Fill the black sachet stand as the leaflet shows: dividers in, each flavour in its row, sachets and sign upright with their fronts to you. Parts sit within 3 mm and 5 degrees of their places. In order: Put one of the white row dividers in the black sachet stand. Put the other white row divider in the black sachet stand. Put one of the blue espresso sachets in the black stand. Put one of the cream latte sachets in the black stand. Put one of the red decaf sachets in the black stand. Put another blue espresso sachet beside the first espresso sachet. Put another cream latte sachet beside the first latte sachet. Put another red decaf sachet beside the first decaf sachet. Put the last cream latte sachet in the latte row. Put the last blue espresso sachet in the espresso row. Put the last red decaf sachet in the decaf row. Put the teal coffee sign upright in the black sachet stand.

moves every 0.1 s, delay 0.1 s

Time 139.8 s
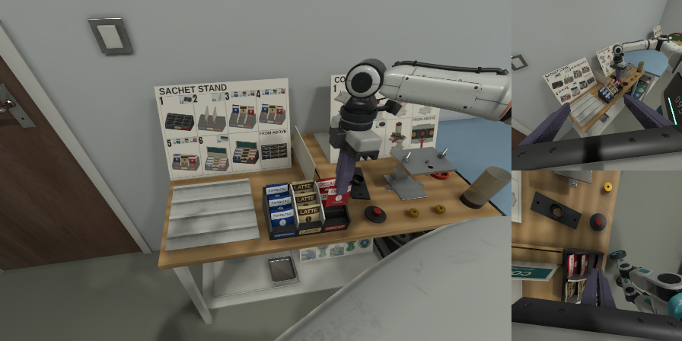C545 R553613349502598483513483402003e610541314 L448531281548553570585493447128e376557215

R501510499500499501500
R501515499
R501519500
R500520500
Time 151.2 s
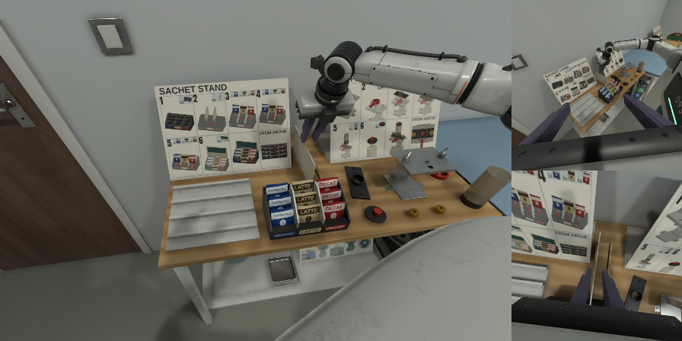C545 R540607396495594534599500514024e600540324 L448531281548553570585493447128e376556214

R500512500e500499500
R499520500e499503501
R499528499e498506501
R499525500e498506501
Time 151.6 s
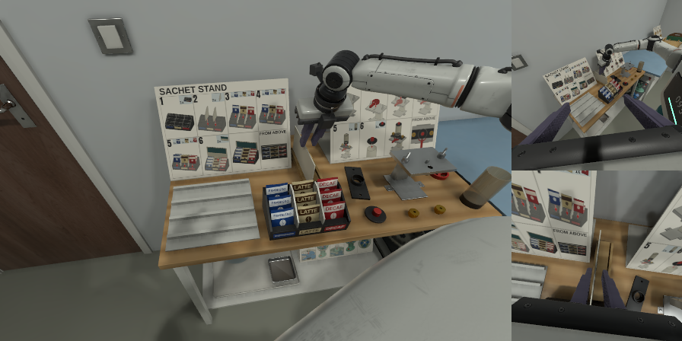C544 R540613396495594534599500514024e600541324 L448531281548553570585493447128e376557214

R500517500e499502501
R500508500e500500500
Re500500500
hold
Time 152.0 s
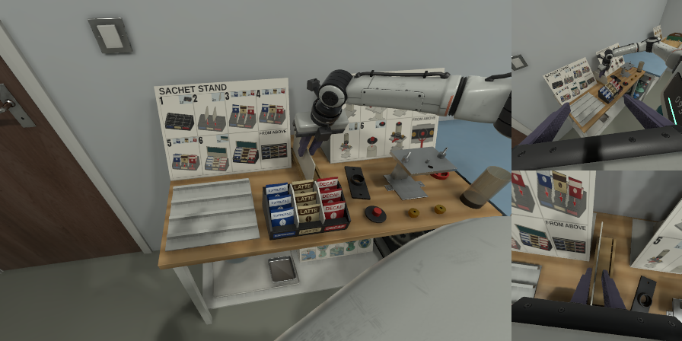C545 R540621396495594534599500514024e599542325 L448531281548553570585493447128e376556215

R499500500500500500476
hold
R500500500
hold
hold
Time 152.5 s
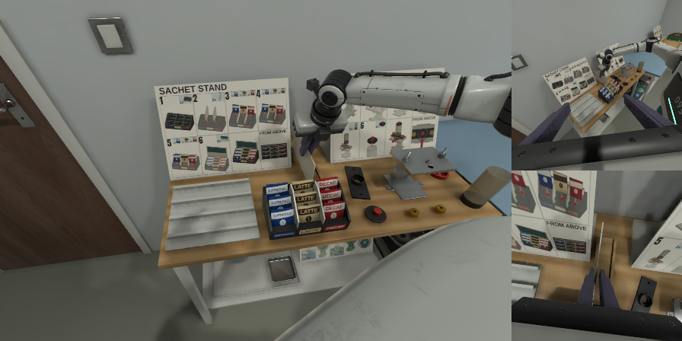C545 R540621396495594534599500514003e598542325 L448531281548553570585493447128e376556215

hold
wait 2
R500496500
R500491500
R500482500
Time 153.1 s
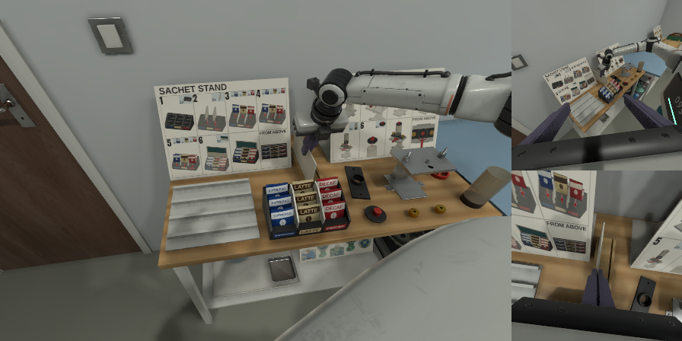C545 R540620396495594534599500514002e599542324 L448531281548553570585493447128e376556215

R500474499
R500464500
R500458500500501500500
R498460497499505501500
